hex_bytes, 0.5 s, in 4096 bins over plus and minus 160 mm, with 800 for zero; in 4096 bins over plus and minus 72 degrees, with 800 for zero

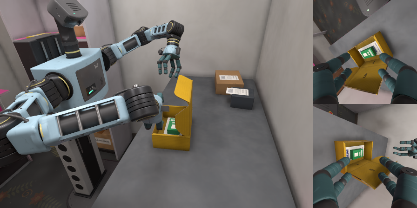R -25 334 528, 10 60 79, 7 -80 60, 58, tips 19 -37 131, 19 37 131, -19 37 131, -19 -37 131. L 36 324 854, -21 84 -50, 67 50 55, 57, tips 19 37 131, 19 -36 131, -19 -37 131, -19 37 131. Base. Camera 1342, -4 50 87, 100 7 0

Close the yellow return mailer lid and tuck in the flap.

5F488C8BC80081B7F17C080080080080080080080080080080080080063090A8209627766067DE800800800800800800800800800800800800800800800
